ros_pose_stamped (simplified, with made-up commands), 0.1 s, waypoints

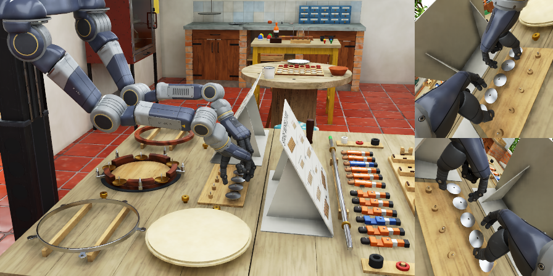R 655 -82 52, 0 0 -100, 82 58 0, 57, tips 15 11 124, 24 83 126, 7 83 126, -10 40 66, -21 39 60. L 635 46 71, -1 0 -100, -87 50 1, 57, tips 15 -11 124, 24 -83 125, 6 -83 125, -10 -40 66, -21 -39 59. Base. Camera 829 -1405 654, -19 93 -33, 98 19 -1
right_pose: {position: {x: 0.6554, y: -0.0821, z: 0.0521}, orientation: {x: 0.460, y: 0.888, z: 0.000, w: 0.001}}
right_gripper: {position: 0.0572}
right_thumb: {thumb_x: 0.0153, thumb_y: 0.0106, thumb_z: 0.1244}
right_index: {index_x: 0.0242, index_y: 0.0830, index_z: 0.1257}
right_middle: {middle_x: 0.0066, middle_y: 0.0828, middle_z: 0.1258}
right_ring: {ring_x: -0.0100, ring_y: 0.0404, ring_z: 0.0660}
right_little: {little_x: -0.0215, little_y: 0.0387, little_z: 0.0599}
left_pose: {position: {x: 0.6354, y: 0.0459, z: 0.0715}, orientation: {x: 0.502, y: -0.865, z: -0.002, w: 0.005}}
left_gripper: {position: 0.0571}
left_thumb: {thumb_x: 0.0147, thumb_y: -0.0109, thumb_z: 0.1243}
left_index: {index_x: 0.0241, index_y: -0.0827, index_z: 0.1254}
left_middle: {middle_x: 0.0063, middle_y: -0.0834, middle_z: 0.1252}
left_ring: {ring_x: -0.0100, ring_y: -0.0405, ring_z: 0.0657}
left_little: {little_x: -0.0210, little_y: -0.0395, little_z: 0.0592}
base: {forward: 0.0000, left: 0.0000, turn_left: 0.000}

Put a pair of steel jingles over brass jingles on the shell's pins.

right_pose: {position: {x: 0.6551, y: -0.0824, z: 0.0520}, orientation: {x: 0.460, y: 0.888, z: -0.002, w: -0.001}}
right_gripper: {position: 0.0575}
right_thumb: {thumb_x: 0.0153, thumb_y: 0.0099, thumb_z: 0.1243}
right_index: {index_x: 0.0241, index_y: 0.0831, index_z: 0.1257}
right_middle: {middle_x: 0.0065, middle_y: 0.0829, middle_z: 0.1258}
right_ring: {ring_x: -0.0100, ring_y: 0.0406, ring_z: 0.0655}
right_little: {little_x: -0.0212, little_y: 0.0387, little_z: 0.0599}
left_pose: {position: {x: 0.6540, y: 0.0398, z: 0.0534}, orientation: {x: 0.508, y: -0.861, z: 0.000, w: -0.001}}
left_gripper: {position: 0.0572}
left_thumb: {thumb_x: 0.0148, thumb_y: -0.0109, thumb_z: 0.1243}
left_index: {index_x: 0.0241, index_y: -0.0826, index_z: 0.1253}
left_middle: {middle_x: 0.0063, middle_y: -0.0835, middle_z: 0.1252}
left_ring: {ring_x: -0.0101, ring_y: -0.0406, ring_z: 0.0648}
left_little: {little_x: -0.0207, little_y: -0.0395, little_z: 0.0593}
base: {forward: 0.0006, left: -0.0001, turn_left: 0.000}
